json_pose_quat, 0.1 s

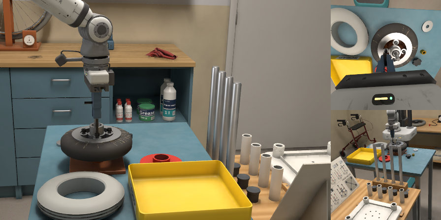R 546 200 164, 0 0 -100, -13 99 0, 5. Base. Camera 511 -932 534, 18 94 -30, 98 -18 4
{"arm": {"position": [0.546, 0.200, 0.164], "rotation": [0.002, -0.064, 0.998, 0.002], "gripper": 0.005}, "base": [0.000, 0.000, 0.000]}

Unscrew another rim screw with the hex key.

{"arm": {"rotation": [0.001, -0.316, 0.949, 0.002], "gripper": 0.000}}
